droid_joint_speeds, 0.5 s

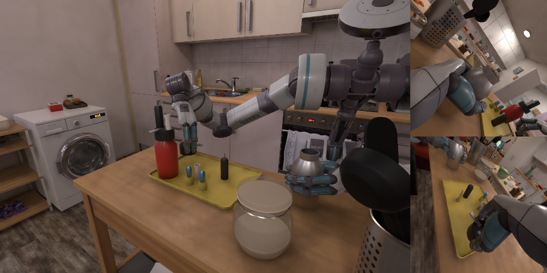R joints 6 51 62 118 90 -99 -30, 405 -614 77, 0 -1 -100, 86 52 0, 59, tips 22 17 153, 30 94 155, 5 97 155. L joints 63 25 -61 128 2 -38 125, 550 -236 83, -2 -100 -8, -100 2 1, 44, tips 21 -22 152, 30 -89 154, 6 -83 153. Torso joints 381. Base. Camera 1152 -271 409, -88 -33 -34, -34 94 -3

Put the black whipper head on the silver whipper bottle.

[-0.21, 0.58, 0.08, -0.14, 1.07, -0.34, -0.86, 0.64, 0.000, 0.000, 0.000, 0.000, 0.000, 0.000, 0.000, 0.000, 0.000, 0.00, 0.00, 0.00, 0.00, 0.00, 0.00, 0.00, 0.76, 0.000, 0.000, 0.000, 0.000, 0.000, 0.000, 0.000, 0.000, 0.000, 0.000, 0.000, 0.000, 0.000]
